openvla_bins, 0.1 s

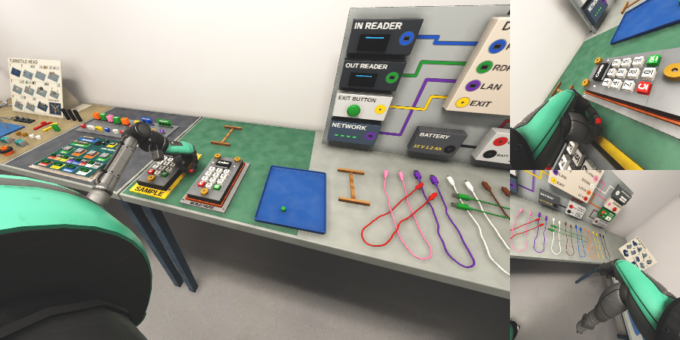R 482 149 22, 2 77 64, 79 -40 46, 96, tips 15 -12 123, 21 106 124, 4 106 125, -13 107 122, -28 104 102. L -234 -2 765, 5 71 70, -80 45 -40, 0, tips 15 -36 124, 17 -56 125, 7 -44 70, -10 -40 62, -21 -39 56. Base. Camera 505, -3 -77 -64

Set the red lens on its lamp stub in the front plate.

128 128 128 128 128 128 255 128 128 128 128 128 128 128 128 128 128 128 128 128 128 128 128 124 125 128 128 128 0 128 128 128 128 128 128 128 128 127 128 128 127 128 128 128 128 128 128
